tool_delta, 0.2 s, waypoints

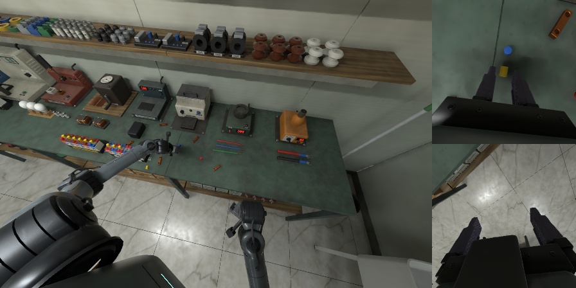R 116 727 46, 0 100 0, 80 0 -60, 94. L -276 873 469, 9 90 42, 98 0 -21, 32. Base. Camera 1794, 0 86 51, 100 0 0

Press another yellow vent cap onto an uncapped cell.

R500500500 L492500516500500500500 B500500500
